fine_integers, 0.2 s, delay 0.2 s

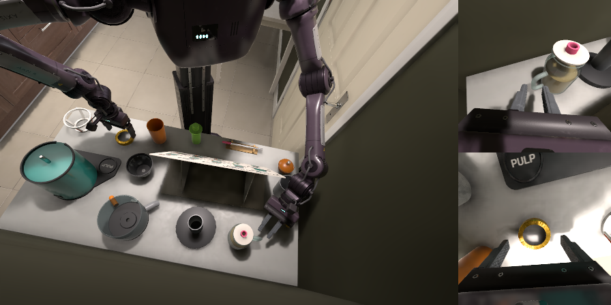R 10 -360 815, 0 1 -100, -64 -77 0, 100. L 597 38 835, 40 -68 -61, -86 -51 0, 28. Base. Camera 610 -202 1606, -40 27 -88, 37 92 11
1015,-36013,81521,-29523,10579,52,10037,59744,3768,83541,21572,-12359,10633,2811,0,0,0

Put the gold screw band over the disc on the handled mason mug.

1119,-35904,80946,-29524,10580,46,10037,59871,3514,83280,21571,-12352,10659,2811,10,-7,0
